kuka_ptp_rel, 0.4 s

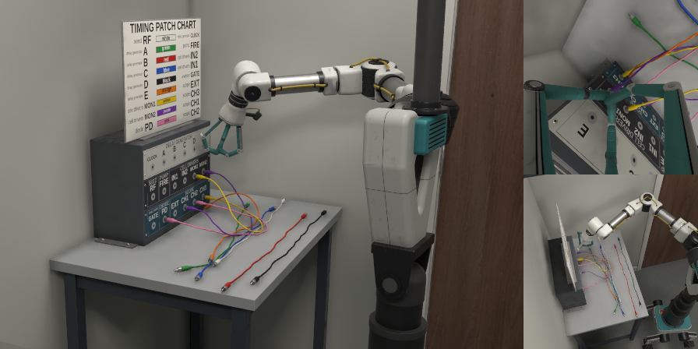R joints 103 54 -105 95 76 -68 -74, 738 -367 166, 42 -6 -90, -41 88 -25, 0, tips 0 -8 170, -1 -3 160, -3 4 168. Torso joints 368. Base. Camera -414 1269 656, 50 -83 -26, -85 -52 2

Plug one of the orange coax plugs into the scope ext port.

PTP_REL {A1 0.35, A2 -0.01, A3 1.05, A4 -1.19, A5 5.59, A6 -3.80, A7 1.49}
SET_thumb({thumb_x 0.0, thumb_y -3.0, thumb_z 0.4})
SET_index({index_x 2.6, index_y 1.8, index_z 0.6})
SET_middle({middle_x -2.7, middle_y 1.5, middle_z 1.2})
